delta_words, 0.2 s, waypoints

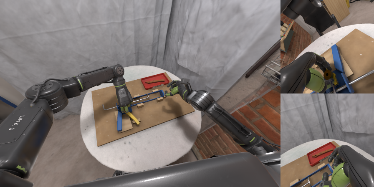R 148 477 399, -68 67 31, 42 1 91, 18, tips 17 24 106, 17 70 108, 6 44 74, -10 40 66, -22 39 59. L -99 559 325, 1 100 1, -36 0 93, 20, tips 16 -29 124, 24 -63 125, 5 -64 125, -10 -42 56, -22 -42 51. Base. Head -9 52. Camera 625, 0 79 61, 100 0 0

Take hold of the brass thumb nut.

R right 0 open 1t500500500i499500500m500500499r500500500l500500499 L right 1 cw 21 tipleft 1 close 15t499486496i499507498m500508497r500500500l500500500 B500500500 E499500
